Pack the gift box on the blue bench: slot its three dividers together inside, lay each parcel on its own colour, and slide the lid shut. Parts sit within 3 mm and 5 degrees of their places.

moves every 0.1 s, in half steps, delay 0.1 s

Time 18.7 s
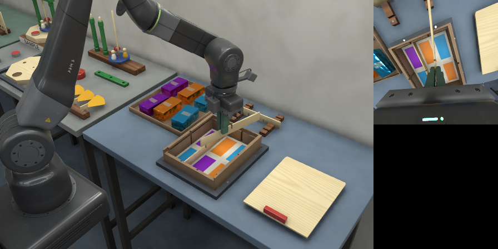C537 R519669466500600500559500419003e453548454

R471506453500468500500
R482512473500482500500
R492516489499492501500
R496512496
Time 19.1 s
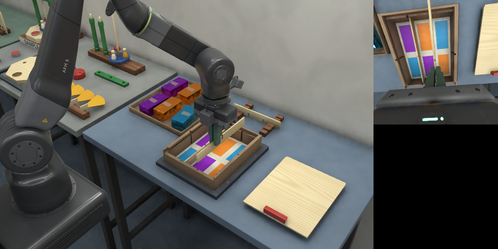C537 R514671458500600500575500434003e451545450

hold
hold
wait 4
R497500500
R497504500
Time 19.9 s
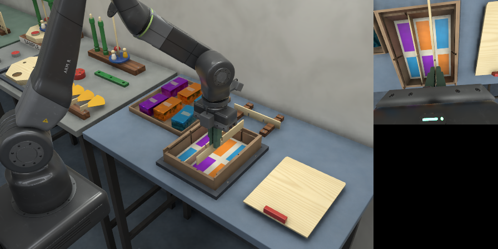C537 R514672457500600500575500434003e451546450

R497508500
R499512501
R499514501
R497516500
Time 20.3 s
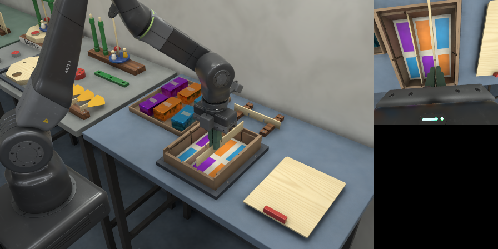C537 R514674458499600500575500434003e452546450

R497520500
R499526499
R499534499
R497538500
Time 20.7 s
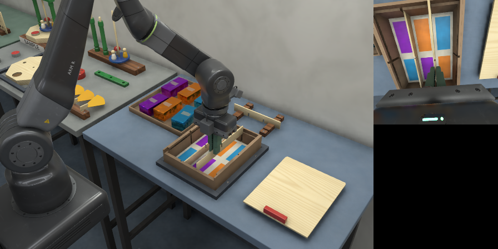C537 R514679458500600500575500434003e457549452

R497532500
R497524500
R497512500
hold
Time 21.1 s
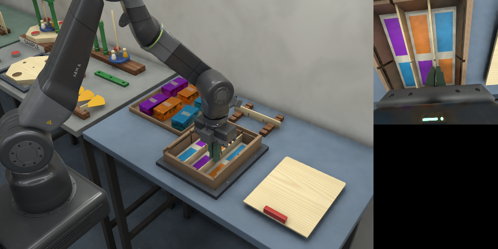C537 R514686458499600500575500434003e460552454

hold
hold
hold
R499498499500500500515
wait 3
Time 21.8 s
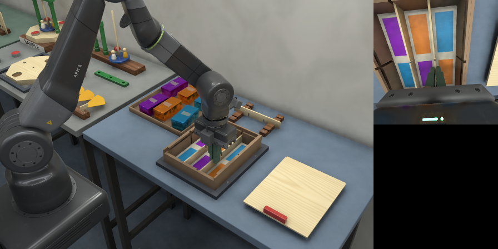C537 R514686457499600500575500434018e460552454

hold
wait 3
R497488500
R497472500
R500448503501502499500
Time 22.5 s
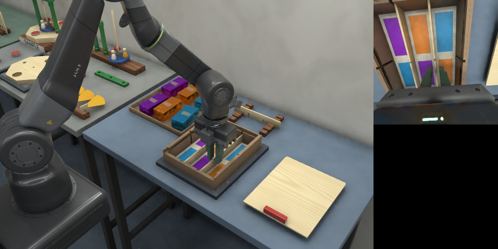C537 R514684458499600500575500434018e459551453

R504432510501508499500
R519444534500526500500
R536468560500546500500
R549488576500558500500
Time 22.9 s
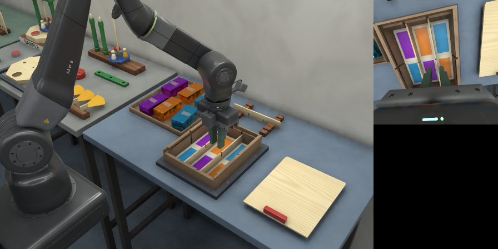C537 R517673462500600500565500424018e454547452

R551496578500564500500
R551500581500566500500
R551502581500566500500
R550502580500566500500
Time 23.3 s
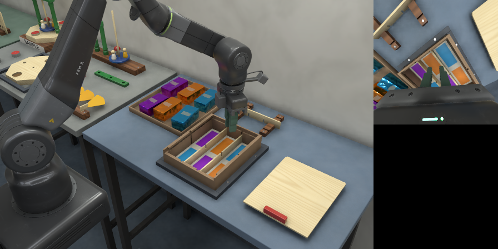C537 R530673482500600500518500402018e461556463

R550502580501566499500
R550500580501564499500
R548500581500564500500
R549500578500564500500
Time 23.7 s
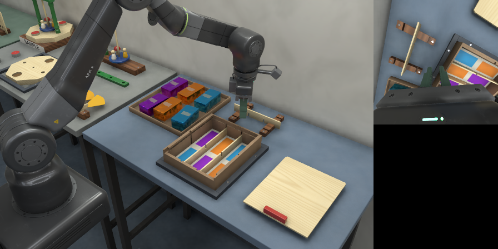C537 R540673497500600500476499403018e466563470

R546502573501560499500
R537508558501550499500
R528516546501538499500
R515522527501522499500
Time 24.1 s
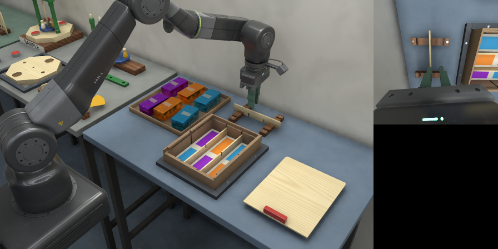C537 R550676512500600500437499422018e473577479

R506522511
R500512500500502500500
R499502499
hold
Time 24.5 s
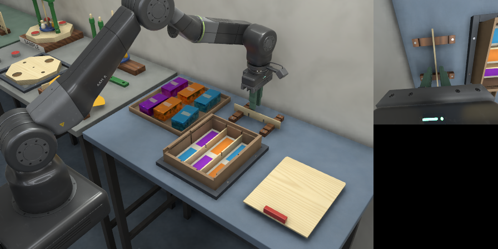C537 R551679514499600500434499425018e474579481

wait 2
R499512499
R499528499
R499536499
R499530499
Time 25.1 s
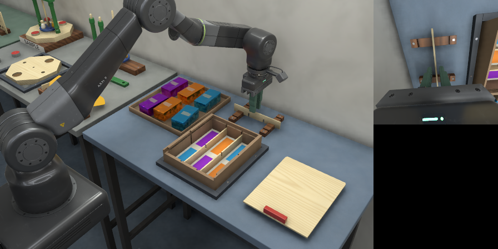C537 R551684514499600500434499425018e476582481

R497518497
hold
hold
R497498500501500499493
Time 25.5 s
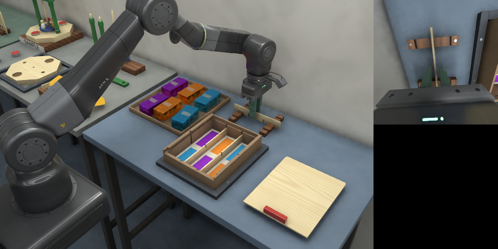C537 R551686513499600500434499425018e476583482

hold
hold
R499496501500500500494
R499496501500500500496
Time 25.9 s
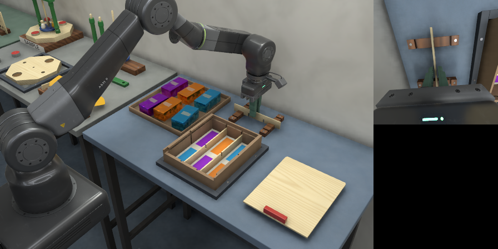C537 R551686513500600500434500425008e476583482

R499498499499500499497
R499498499499500499497
hold
hold
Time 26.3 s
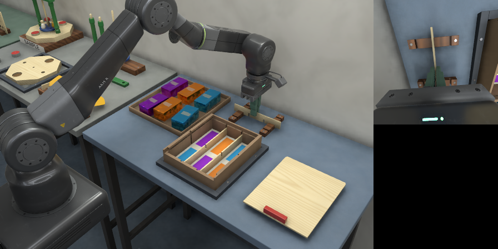C537 R551686513500600500434500425003e476583482

R497498500500500500504
hold
hold
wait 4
R499486499
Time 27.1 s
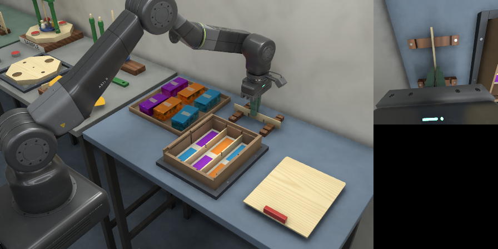C537 R551686514500600500434500425003e476583482

R499468499
R497440497
R490422493
R466430466
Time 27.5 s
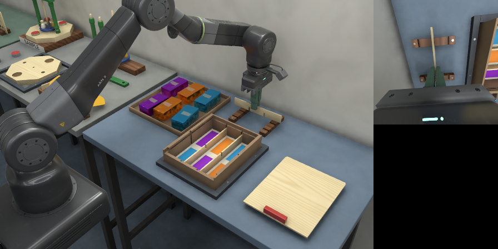C537 R551675513500600500434500425003e473577480

R441452434
R423474413
R415490407
R412498404
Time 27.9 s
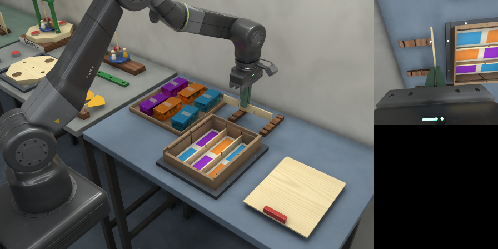C537 R536669496501600500434501425003e462560469

R414498403
R416496406
R420496413
R436500431
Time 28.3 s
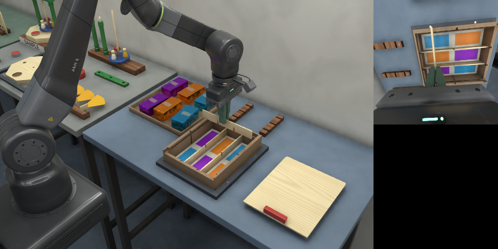C537 R520669479501600500434500425003e454550461

R454506450
R475514471
R489516489
R496512499
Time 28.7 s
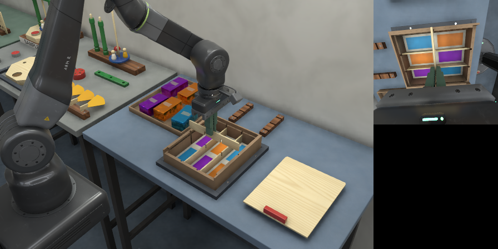C537 R512671469500600500434500425003e449546455

hold
R499498499
hold
hold
